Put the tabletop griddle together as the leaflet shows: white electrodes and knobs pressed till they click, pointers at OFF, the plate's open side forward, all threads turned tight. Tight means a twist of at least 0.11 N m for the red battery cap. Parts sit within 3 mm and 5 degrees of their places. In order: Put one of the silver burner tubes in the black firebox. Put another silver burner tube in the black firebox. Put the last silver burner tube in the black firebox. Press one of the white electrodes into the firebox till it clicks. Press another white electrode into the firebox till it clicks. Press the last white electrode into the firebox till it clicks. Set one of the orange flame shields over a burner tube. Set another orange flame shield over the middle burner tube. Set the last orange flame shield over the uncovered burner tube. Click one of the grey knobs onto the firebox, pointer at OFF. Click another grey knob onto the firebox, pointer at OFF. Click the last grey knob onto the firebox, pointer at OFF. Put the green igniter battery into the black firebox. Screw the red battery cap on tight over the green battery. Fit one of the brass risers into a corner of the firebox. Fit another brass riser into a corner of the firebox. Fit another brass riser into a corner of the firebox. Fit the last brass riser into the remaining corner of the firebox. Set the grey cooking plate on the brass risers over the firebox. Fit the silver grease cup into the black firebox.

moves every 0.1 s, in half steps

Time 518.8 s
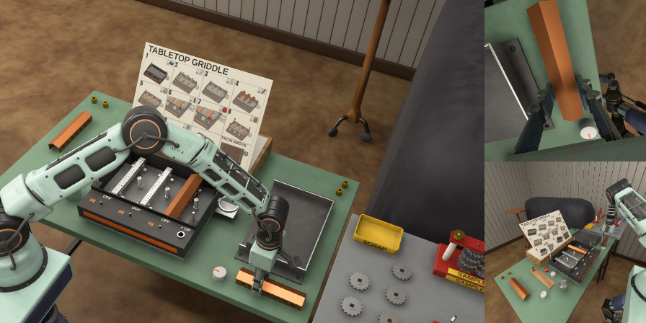C545 R534804445499600501459500409040e462687459

R500478500
R498456501
R495436504499498498500
R485422513499490498500
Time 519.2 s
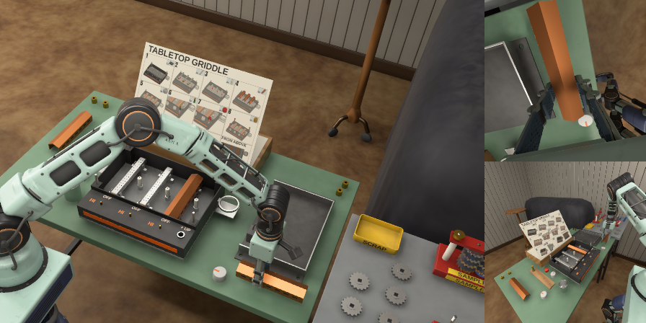C545 R533793446500600500460500408040e459682459

R471418525498484501500
R453416540500474503500e443438517
R439416552498466501500
R422424563500458500500
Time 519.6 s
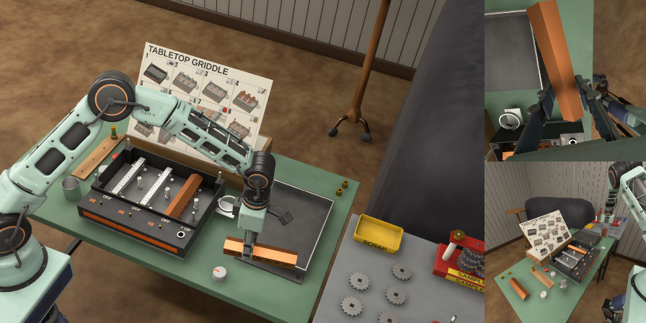C545 R522775455500600500481500402040e446668462

R413436571498452501500
R410456573500448503500
R410476576500448503500
R407490576500450503500
